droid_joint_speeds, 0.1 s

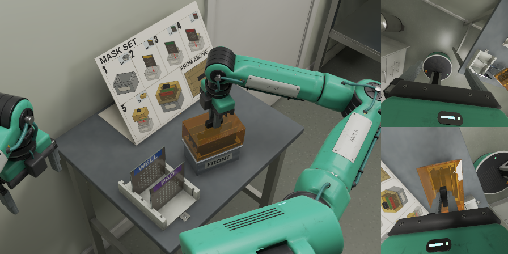R joints 99 94 -90 116 -88 98 -35, 418 -532 1015, 2 -2 -100, -85 53 -3, 16. L joints 113 11 -88 82 -68 100 -107, 562 -37 1188, 0 0 -100, 0 -100 0, 110. Torso joints 611. Base. Camera 26 244 1954, 35 -57 -74, -85 -53 1

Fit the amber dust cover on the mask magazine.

[-0.03, -0.01, -0.02, -0.05, 0.06, -0.04, -0.04, 1.00, 0.00, 0.00, 0.00, 0.00, 0.00, 0.00, 0.00, 0.00, 0.000, 0.000, 0.000, 0.00]
